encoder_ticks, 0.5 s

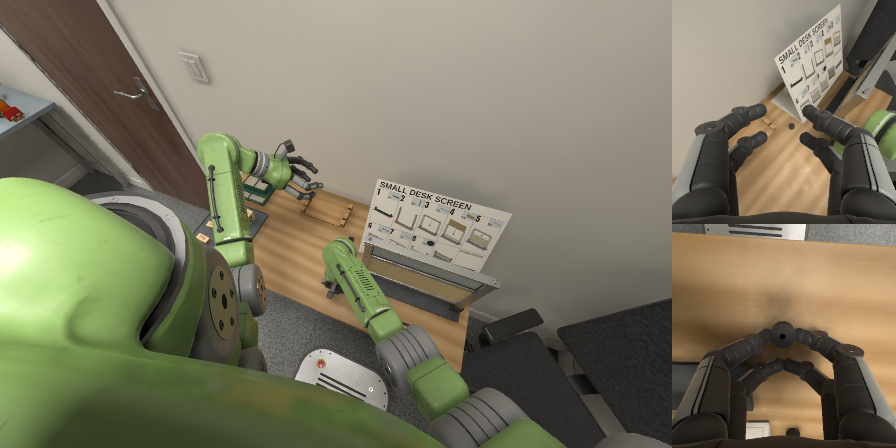R joints -49 13 18 46 28 -92 -19, 378 140 766, 0 0 -100, -8 100 0, 20, tips 19 -19 146, 18 18 145, -18 5 141, -18 -7 141. L joints 37 -25 80 55 95 -126 63, 516 284 1103, 49 -59 -64, -76 -65 0, 39, tips 19 28 147, 18 -28 147, -18 -28 147, -18 28 147. Torso joints 821. Base. Camera 96 30 1653, 49 21 -85, 40 -92 0
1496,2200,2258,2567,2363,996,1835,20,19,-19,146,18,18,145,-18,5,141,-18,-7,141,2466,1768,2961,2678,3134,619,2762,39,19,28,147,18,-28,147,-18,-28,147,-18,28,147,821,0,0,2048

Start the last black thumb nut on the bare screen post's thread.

1495,2197,2263,2570,2366,990,1838,5,19,7,135,18,-17,128,-18,-15,130,-18,14,131,2466,1768,2961,2679,3134,619,2762,39,19,28,147,18,-27,147,-18,-28,147,-18,27,147,821,0,0,2048
